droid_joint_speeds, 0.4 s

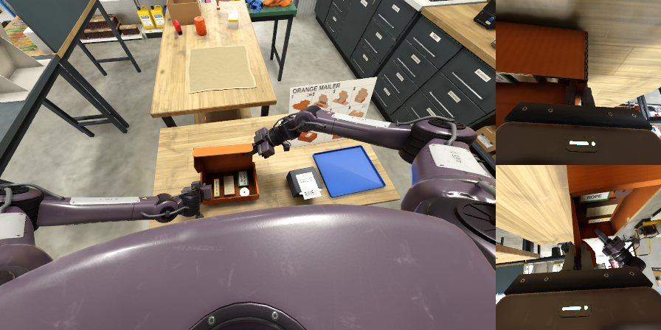R joints 59 49 -87 92 -37 19 42, 473 -57 167, 2 77 -64, -100 5 4, 9. L joints 56 48 -122 110 9 -57 101, 399 156 49, 59 -2 -81, 4 100 0, 9. Torso joints 873. Base. Head -9 63. Camera 116 -10 764, 45 -7 -89, -15 -99 0

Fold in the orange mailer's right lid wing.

[-0.02, 0.05, 0.01, 0.04, 0.00, 0.02, 0.01, 0.56, 0.00, 0.02, 0.03, 0.05, -0.03, -0.05, 0.01, 1.00, 0.000, 0.000, 0.000, 0.000, 0.00, 0.00]
